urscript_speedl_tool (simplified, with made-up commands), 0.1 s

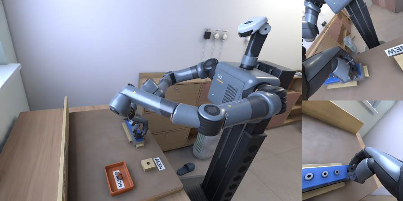R -71 536 834, 0 100 -1, -96 0 27, 21, tips 17 27 124, 25 66 125, 6 64 124, -13 42 57. L 1 537 657, 2 100 0, -75 1 -66, 20, tips 17 -28 123, 25 -65 124, 6 -65 124, -14 -42 57. Base. Camera 637, 5 46 89, 99 -12 0

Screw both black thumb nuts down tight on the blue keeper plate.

right: speedl(in_tool([0.000, 0.000, 0.000, 0.00, 0.00, 0.00]), a=5)
right: rq_move(237)
right: set_thumb([-0.010, -0.050, 0.010])
right: set_index([-0.001, 0.021, -0.001])
right: set_middle([0.000, 0.020, 0.000])
right: set_ring([0.000, 0.000, 0.000])
left: speedl(in_tool([0.000, 0.000, 0.000, 0.00, 0.00, 0.00]), a=5)
left: rq_move(240)
left: set_thumb([0.010, 0.041, 0.020])
left: set_index([0.000, -0.019, 0.010])
left: set_middle([0.000, -0.026, 0.011])
left: set_ring([0.000, 0.000, 0.000])
set_base([0.000, 0.000, 0.00])
